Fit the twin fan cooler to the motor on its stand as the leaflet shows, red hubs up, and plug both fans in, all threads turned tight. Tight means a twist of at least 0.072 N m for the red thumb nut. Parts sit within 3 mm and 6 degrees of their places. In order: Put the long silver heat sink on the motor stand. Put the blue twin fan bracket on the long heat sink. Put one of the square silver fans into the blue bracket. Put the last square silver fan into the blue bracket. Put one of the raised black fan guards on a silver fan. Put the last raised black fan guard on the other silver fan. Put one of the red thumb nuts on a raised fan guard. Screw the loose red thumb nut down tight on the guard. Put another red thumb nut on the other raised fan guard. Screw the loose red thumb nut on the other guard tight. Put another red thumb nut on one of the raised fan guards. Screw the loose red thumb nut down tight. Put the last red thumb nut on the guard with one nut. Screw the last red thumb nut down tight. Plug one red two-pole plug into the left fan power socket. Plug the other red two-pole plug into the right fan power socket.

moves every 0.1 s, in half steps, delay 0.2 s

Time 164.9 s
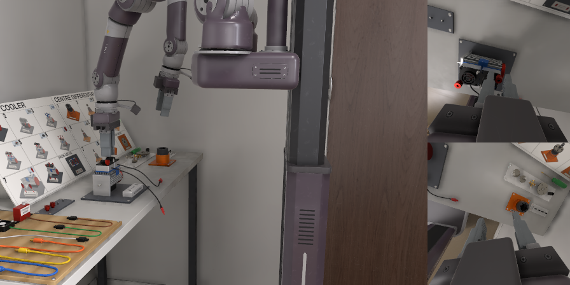C511 R455550628479597514462479590052e478425614 L418575576499600500504500600019e448461549

L501498498500396500500
L503498499500396500500
L501498498500396500500
L501498498500396500500
L501498498502394501500
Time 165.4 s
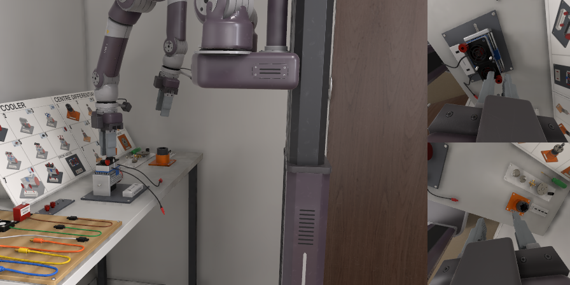C511 R455550628479597514462479590052e478425614 L419575576499600501419499559019e448461549

L501498498502398501500
L501498498501406498500
L501498498501418498500
L501498498500452500500
L502498497499482502500
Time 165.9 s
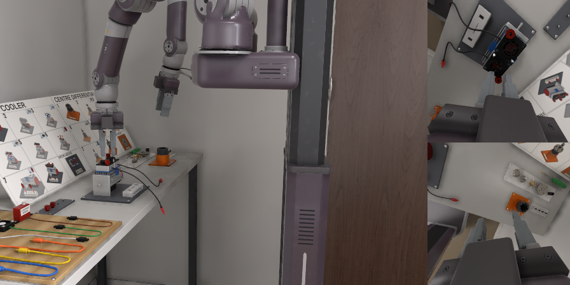C511 R455550628479597514462479590052e478425614 L418575576500600501405500468019e448461549

hold
hold
L503498499500500500491
hold
hold
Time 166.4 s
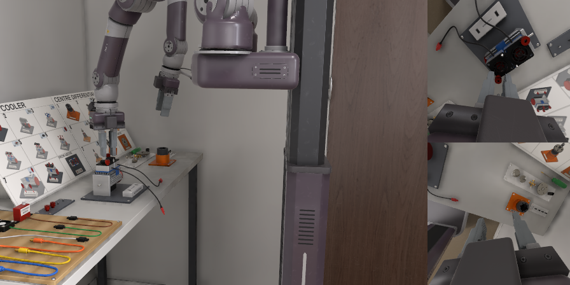C511 R456550628479597514462479590052e478425614 L418575576499600501414500448019e448461549

L503498499502502501497
L503498499502506501494
L503498499500534500500
L503498499500568500500
L503498499500590500500
